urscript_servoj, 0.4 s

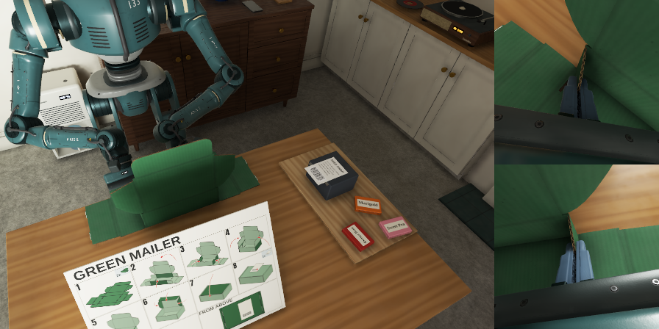R joints 33 27 -52 101 7 -70 52, 556 -120 871, 71 4 -70, 5 -100 0, 2. L joints 54 15 -80 85 10 -91 95, 564 92 864, 64 33 -69, 46 -89 0, 2. Torso joints 435. Base. Camera 1191 -119 1688, -59 33 -74, 45 89 4
servoj([0.5703, 0.4647, -0.9034, 1.7576, 0.1281, -1.2225, 0.9065]) # right
rq_move(250) # right
servoj([0.9499, 0.2686, -1.3887, 1.4779, 0.1780, -1.5839, 1.6622]) # left
rq_move(250) # left
set_torso([0.435])
set_base([0.000, 0.000, 0.0000])

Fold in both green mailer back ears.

servoj([0.5756, 0.5454, -0.9106, 1.7638, 0.2514, -1.0969, 0.7830]) # right
rq_move(254) # right
servoj([0.9792, -0.0116, -1.2943, 1.0580, 0.1768, -1.7519, 1.8525]) # left
rq_move(254) # left
set_base([0.000, 0.000, -0.0001])
